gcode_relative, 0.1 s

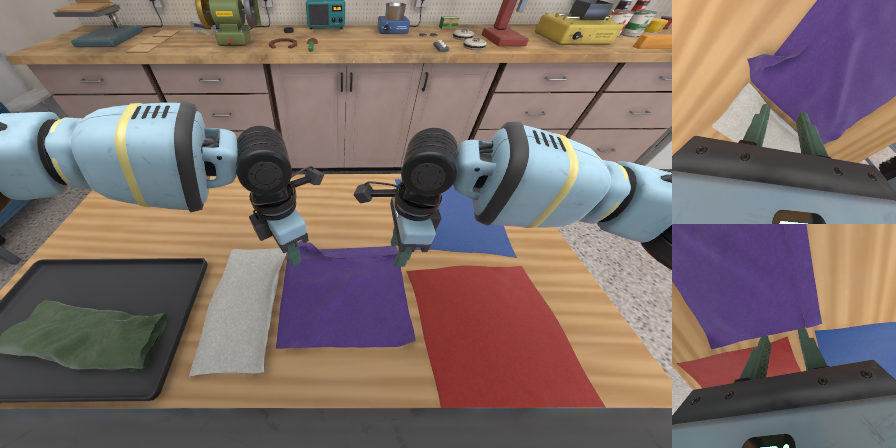R 468 -124 938, 0 2 -100, 100 0 0, 39. L 464 91 942, -1 -4 -100, -84 -54 2, 38. Base. Head 0 49. Camera 170 0 1356, 66 0 -75, 0 -100 0

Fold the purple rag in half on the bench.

T1 G91 G1 X-3.4 Y1.1 Z-2.3 A-0.4 B0.0 C0.0 S39.4
T2 G91 G1 X-2.6 Y-1.0 Z-3.6 A0.4 B0.0 C-3.8 S38.0
